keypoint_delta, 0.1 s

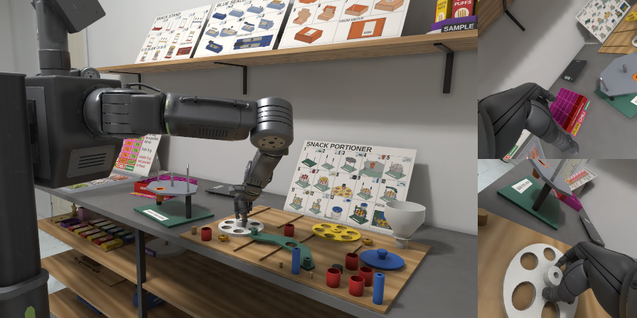R 10 387 1093, 0 100 0, -35 0 93, 25, tips 13 12 105, 13 63 106, 5 37 62, -8 34 56, -18 33 50. L -472 89 1389, 0 100 0, -81 0 -59, 54, tips 13 6 104, 12 -85 105, 5 -36 62, -8 -34 55, -18 -32 50. Base. Camera 420, 0 16 99, 100 -1 0

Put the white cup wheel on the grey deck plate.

R500500500498499507502499494t500505500i500494500m501500500r499500500l501500500 L500500500496500497503500502t500500500i500500500m500500499r500500500l500500500 B500500500
